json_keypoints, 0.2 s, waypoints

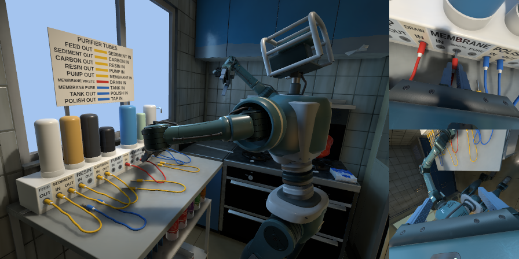R 451 -70 437, -32 65 -69, 35 -60 -72, 110. L 592 345 49, 58 24 -78, 40 -92 1, 12. Base. Camera -293 778 431, 74 -64 -22, -65 -76 4
{"right": {"points": [489.4, -147.6, 520.3, 428.2, -31.0, 484.4, 473.6, -108.5, 390.5]}, "left": {"points": [522.6, 315.2, 141.7, 598.9, 329.7, 48.8, 586.0, 359.4, 48.4]}, "base": [0.0, 0.0, 0.000]}

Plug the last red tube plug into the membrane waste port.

{"right": {"points": [489.5, -147.7, 520.2, 428.3, -31.1, 484.3, 473.7, -108.6, 390.4]}, "left": {"points": [537.6, 321.7, 141.2, 613.3, 342.9, 49.9, 605.1, 361.5, 49.8]}, "base": [0.2, 0.0, 0.000]}
